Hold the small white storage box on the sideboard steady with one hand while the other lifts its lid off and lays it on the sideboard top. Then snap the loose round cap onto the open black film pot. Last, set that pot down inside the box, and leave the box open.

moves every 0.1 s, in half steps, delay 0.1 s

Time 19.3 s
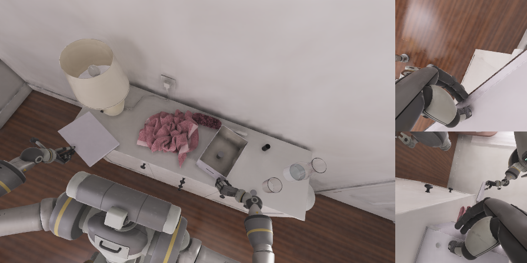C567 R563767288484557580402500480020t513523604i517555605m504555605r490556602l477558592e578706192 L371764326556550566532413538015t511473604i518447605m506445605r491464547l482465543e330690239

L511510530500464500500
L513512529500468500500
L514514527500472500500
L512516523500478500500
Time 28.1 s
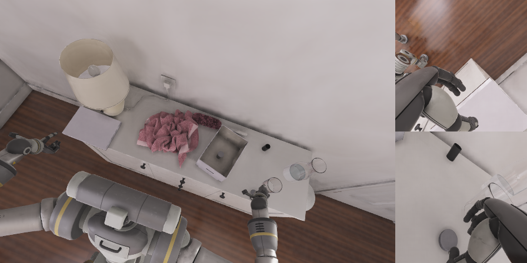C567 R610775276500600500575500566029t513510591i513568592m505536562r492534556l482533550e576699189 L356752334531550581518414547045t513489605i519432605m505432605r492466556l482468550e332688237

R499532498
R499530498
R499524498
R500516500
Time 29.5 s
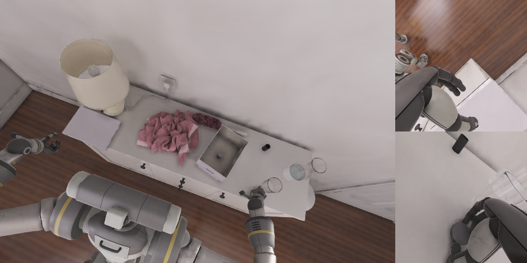C567 R610782275500600500575500566020t513516591i514561591m505536562r492534556l482533550e577701191 L356752334531550581518414547045t513489605i519432605m505432605r492466556l482468550e332688237

Rt500498500i500499500
Rt500502499i500498499m500500498r500500498l500500498
Ri500497499m500500497l501500498
Rt500505499i500496499r500500497
Rt501504499i501495499m500500497l501501498
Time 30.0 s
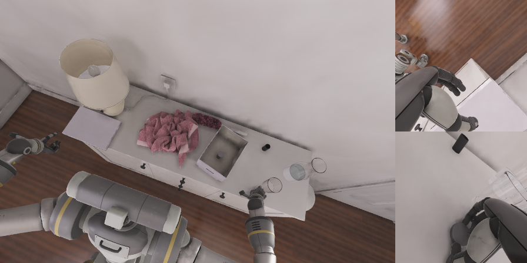C567 R610782275500600500575500566019t513517590i514560591m505536560r492534554l482533549e577702191 L356752334531550581518414547045t513489605i519432605m505432605r492466556l482468550e332688237

Rm500500497r500500498
Rr500500498l500500498
Rm500500497r500500498l500500498
hold
R500498500t499503499m500501498r500501498l500500498
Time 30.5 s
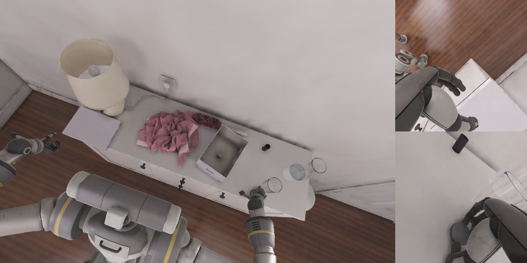C567 R610782275500600500575500566018t514517590i514560591m505536556r492533551l482533546e577701191 L356752334531550581518414547045t513489605i519432605m505432605r492466556l482468550e332688237

R500494500
R500486500
R500476500
R496464505r499501499l500501499
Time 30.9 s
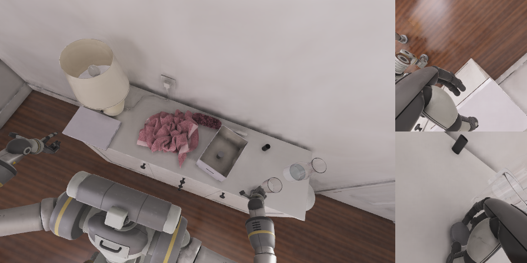C567 R610780275500600500575500566019t513517590i514560591m505537554r492534549l482533545e577700190 L356752334531550581518414547045t513489605i519432605m505432605r492466556l482468550e332688237

R488454511
R477450530
R472452550
R482460570
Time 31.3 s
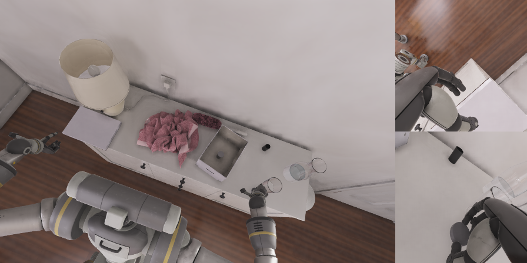C567 R606770280500600500575500566019t513517590i514560591m505537554r491535549l482534544e577700191 L356752334531550581518414547045t513489605i519432605m505432605r492466556l482468550e332688237

R502466582
R523468589
R540470587
R549472587
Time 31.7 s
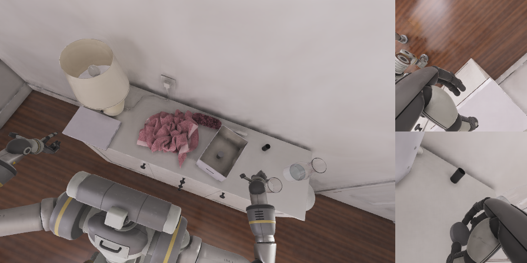C567 R608762298500600500575500566019t513517590i514560591m505537554r491535549l482534544e583715206 L356752334531550581518414547045t513489605i519432605m505432605r492466556l482468550e332688237

R553476585e511556596
R553480587
R554484589
R552498588
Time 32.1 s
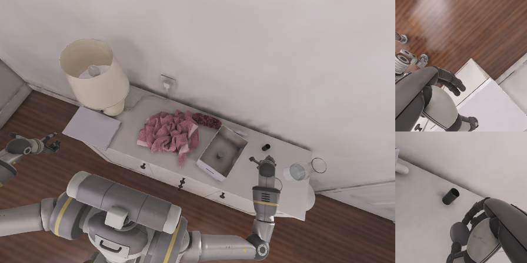C567 R620757317499600500575501566019t513517590i514560591m505537554r491535549l482534544e584726228 L356752334531550581518414547045t513489605i519432605m505432605r492466556l482468550e332688237

R555508586
R552518579
R546526569
R533532548
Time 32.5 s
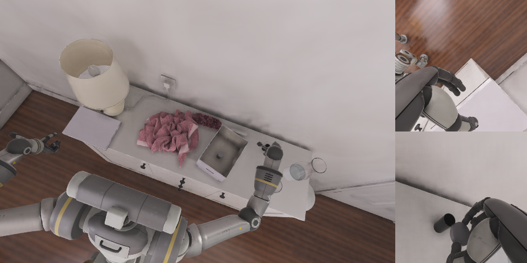C567 R631759335499600499575501566019t513518590i514560591m505537554r491535548l482534544e578728252 L356752334531550581518414547045t513489605i519432605m505432605r492466556l482468550e332688237

R520534526
R511530508
R505522502
R502512499
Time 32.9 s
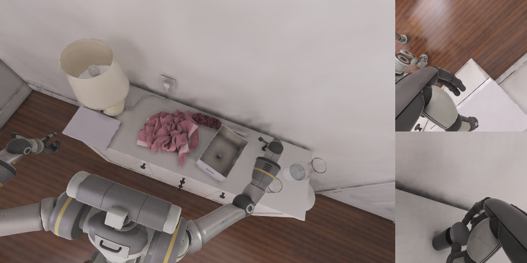C567 R635766340500600500575501566019t513518590i514560591m505537554r491535549l482534544e576729258 L356752334531550581518414547045t513489605i519432605m505432605r492466556l482468550e332688237

R500504500
hold
hold
R500504500t500504499i500493498
R501508502t501507498i501490497
